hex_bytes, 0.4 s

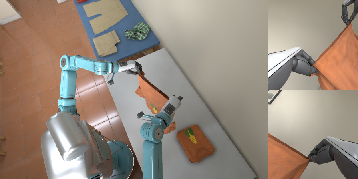R 107 714 293, 33 83 46, 61 -56 57, 0, tips 12 44 124, 21 47 125, 5 51 126. L -67 771 505, 51 86 1, -81 48 -34, 0, tips 13 -41 125, 22 -50 126, 3 -52 126. Base. Camera 2118, -11 88 46, 99 12 0

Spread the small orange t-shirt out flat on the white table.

6E19D89747937248DCFEE8008008008008008008008008009B87E772F91A67F6D3FFF800800800800800800800800800800800800
